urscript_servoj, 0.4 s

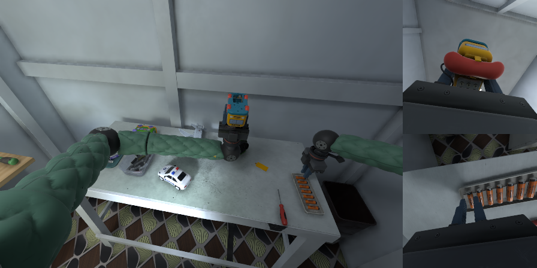R joints 78 64 -98 108 78 -74 -47, 703 -397 47, 0 0 -100, -100 -6 0, 17. L joints 67 27 -94 106 -114 -98 99, 651 -28 397, 0 0 100, -1 100 0, 57. Torso joints 670. Base. Head 9 39. Camera 148 10 689, 76 13 -64, 16 -99 0
servoj([1.3591, 1.1140, -1.7056, 1.8817, 1.3647, -1.2904, -0.8272]) # right
rq_move(216) # right
servoj([1.1773, 0.4722, -1.6334, 1.8426, -1.9884, -1.7061, 1.7262]) # left
rq_move(122) # left
set_torso([0.670])
set_base([0.000, 0.000, 0.0000])
set_head([0.1645, 0.6808])

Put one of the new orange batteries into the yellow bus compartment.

servoj([1.3252, 1.1045, -1.7117, 1.8615, 1.3397, -1.2572, -0.8284]) # right
servoj([1.1776, 0.4728, -1.6332, 1.8441, -1.9883, -1.7057, 1.7254]) # left
rq_move(145) # left
set_base([0.000, 0.000, 0.0002])
